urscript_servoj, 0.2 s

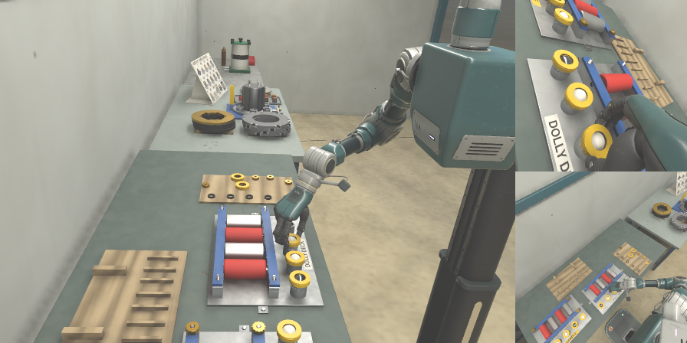R joints -10 49 -30 124 32 -50 4, 337 -121 59, -1 0 -100, 75 66 0, 41, tips 15 19 124, 24 75 125, 5 76 125, -10 42 57, -22 42 51. Torso joints 873. Base. Camera 494 815 693, -5 -91 -42, -100 3 5
servoj([-0.1799, 0.8508, -0.5240, 2.1719, 0.5535, -0.8658, 0.0645])
rq_move(146)
set_thumb([0.015, 0.019, 0.124])
set_index([0.024, 0.075, 0.125])
set_middle([0.005, 0.076, 0.125])
set_ring([-0.010, 0.042, 0.057])
set_little([-0.022, 0.042, 0.051])
set_torso([0.873])
set_base([0.000, 0.000, 0.0000])

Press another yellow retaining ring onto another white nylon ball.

servoj([-0.1801, 0.8386, -0.5355, 2.1432, 0.5463, -0.8509, 0.0533])
rq_move(186)
set_thumb([0.021, 0.073, 0.097])
set_index([0.021, 0.045, 0.116])
set_middle([0.005, 0.047, 0.114])
set_ring([-0.010, 0.043, 0.056])
set_little([-0.021, 0.042, 0.052])
